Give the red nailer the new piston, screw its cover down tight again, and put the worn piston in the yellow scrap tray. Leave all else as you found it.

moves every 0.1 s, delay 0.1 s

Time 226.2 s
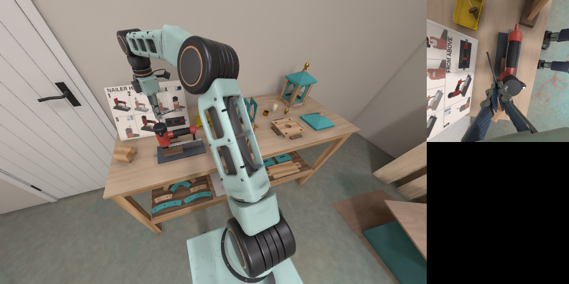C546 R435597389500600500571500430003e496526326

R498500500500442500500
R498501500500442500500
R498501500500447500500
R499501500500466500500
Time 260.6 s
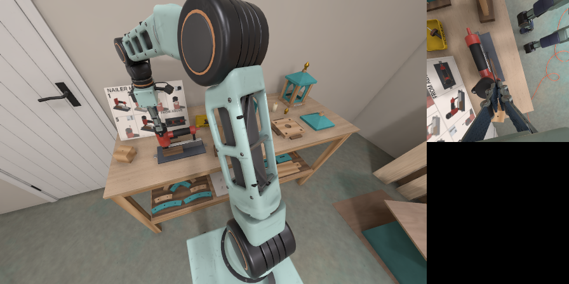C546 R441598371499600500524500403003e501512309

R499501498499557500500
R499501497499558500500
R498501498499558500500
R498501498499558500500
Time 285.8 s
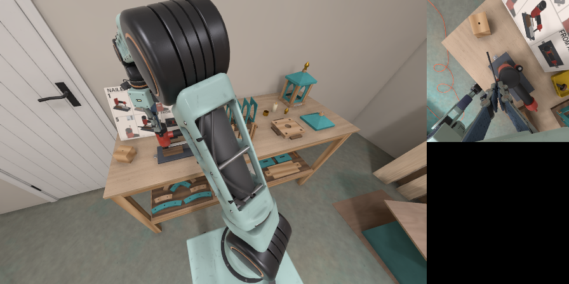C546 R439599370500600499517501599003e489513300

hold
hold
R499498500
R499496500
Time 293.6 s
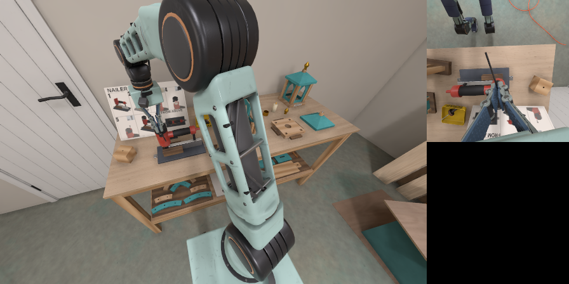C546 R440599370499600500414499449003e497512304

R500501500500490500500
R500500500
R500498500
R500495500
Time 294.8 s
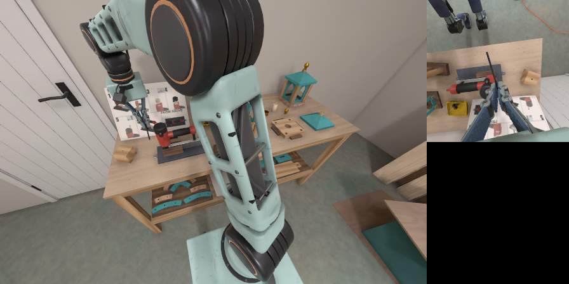C546 R428588363497599512407501463003e496509298

R452510473511528509500
R459524478510528511500
R467538483509527512500
R477549488509527514500
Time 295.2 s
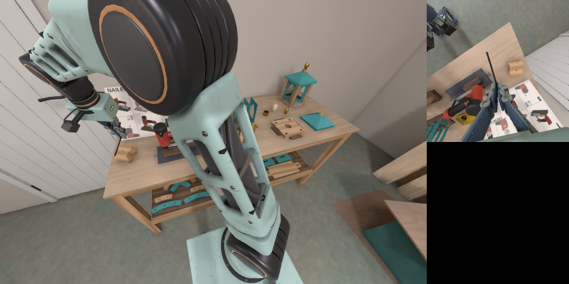C546 R409596353492595530401490504003e490509290

R486554493509526514500
R492556497509526516500
R496557499508526517500
R500558500508524517500
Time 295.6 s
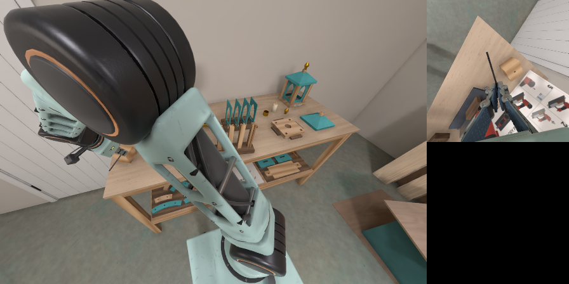C546 R403616350488588545411470535003e481512284

R501555501507521516500
R501546501504513511500
R502533501e473522480
R503519502
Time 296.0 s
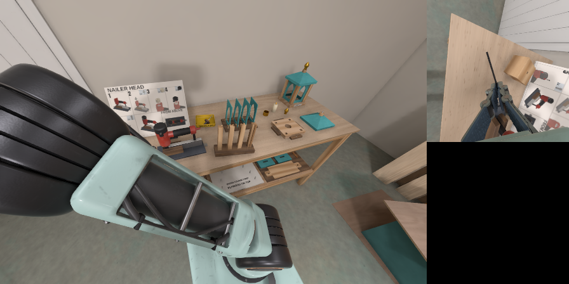C546 R402641350484580558434448554003e465522273

hold
R501500500500501500500
hold
hold
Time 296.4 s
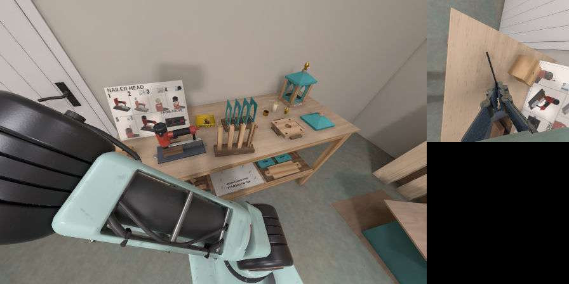C546 R402644350484580558435448555003e461525270

R500501501
R500502501
R500502501
R501502500e496503495
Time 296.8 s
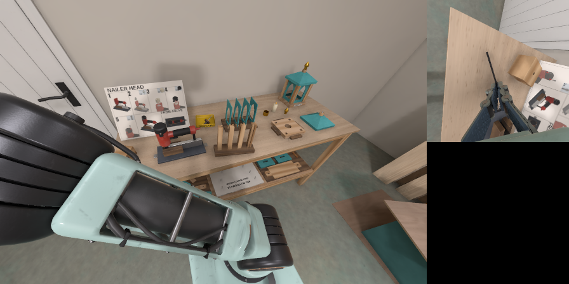C546 R402645350484580558435448555003e461526270

R501503500e496504494
R500503500500500499500e497504497
R500503500e498503499
R500503500
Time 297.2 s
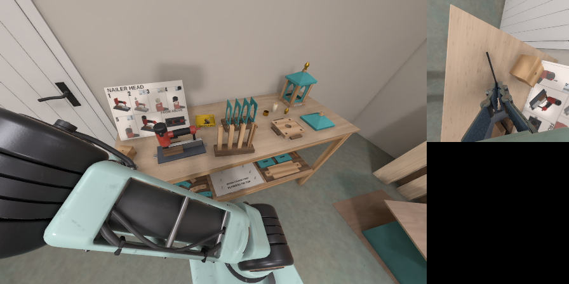C546 R403646350485580558434448555003e459527268

R500503500
R500503500
R500500500
hold
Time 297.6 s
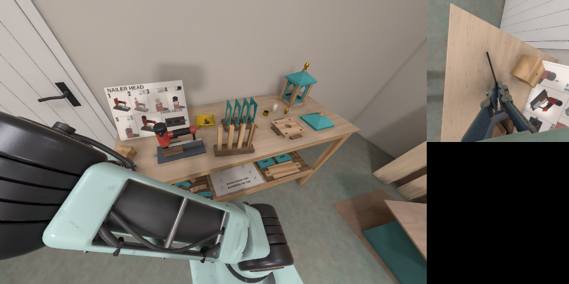C546 R402647350485580558434448555003e459528268

hold
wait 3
R500500500500500500510
R500500500500500500508
hold
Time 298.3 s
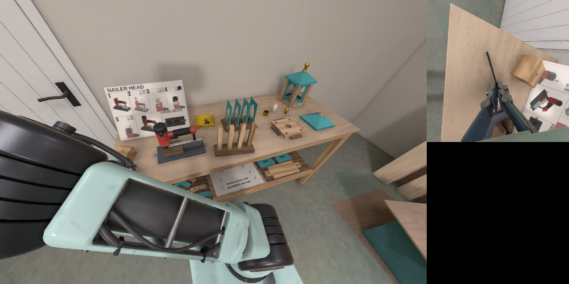C546 R403647350485580558434448555004e459527268

hold
hold
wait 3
R501500499
R505500496
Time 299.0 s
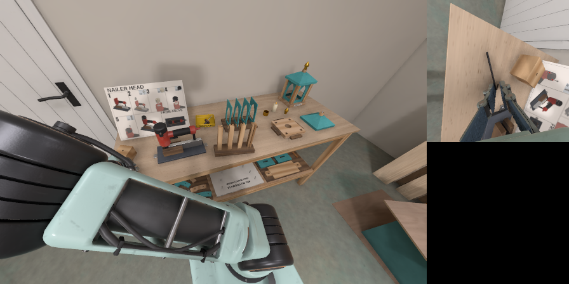C546 R403647350485580558434448555014e459527268

R507496494
R506486495
R504473496
R504459496
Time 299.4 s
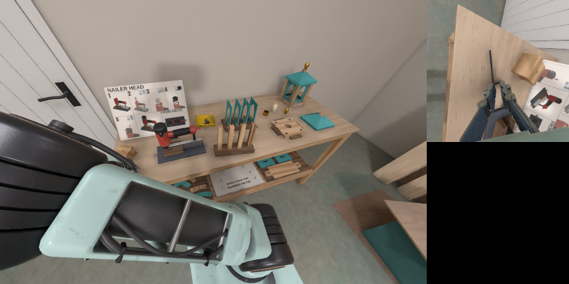C546 R405644348485580558434448555014e462525266

R505458497
R503476499
hold
hold
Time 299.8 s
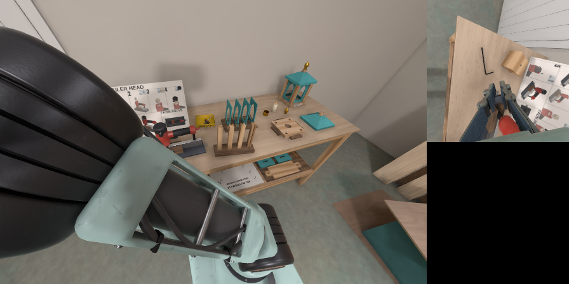C546 R406629347485580558434448555014e472516268

hold
hold
hold
hold
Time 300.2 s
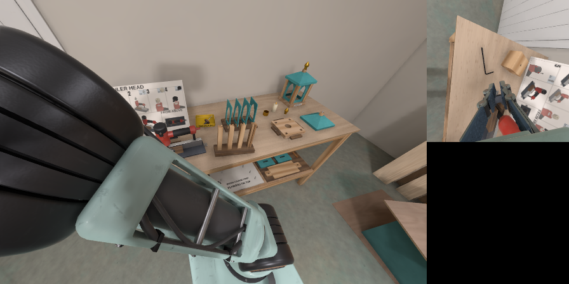C546 R406629347485580558434448555014e472516268

hold
hold
hold
hold
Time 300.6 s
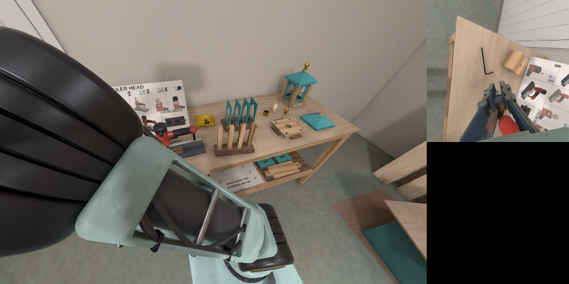C546 R406629347485580558434448555014e472516268

done
